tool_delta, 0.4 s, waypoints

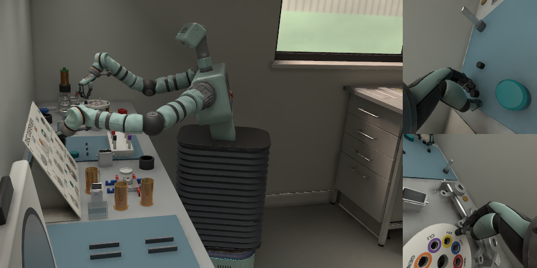R -541 582 2177, 0 100 0, -82 0 -58, 0, tips 14 33 104, 18 44 105, 2 45 104. L -537 691 1654, -7 98 -19, 94 0 -33, 26, tips 13 -20 105, 20 -58 105, 5 -59 105. Base. Camera 713, 2 32 95, 100 -6 0

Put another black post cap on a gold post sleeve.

R500500500500500500500t501501500i500500500m501499500 L500500501500500500490t500494500i500505500m501504501 B500500500
